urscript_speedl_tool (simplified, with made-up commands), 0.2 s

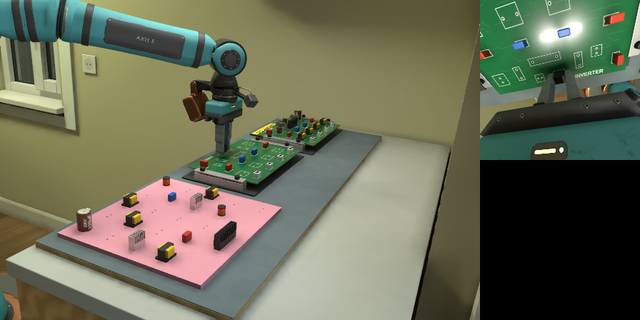R -26 350 1091, 0 100 0, -46 0 -89, 21. Camera 409, 2 33 94, 100 -5 0

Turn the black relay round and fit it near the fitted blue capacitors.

speedl(in_tool([0.000, 0.002, 0.020, 0.00, 0.00, 0.00]), a=5)
rq_move(255)
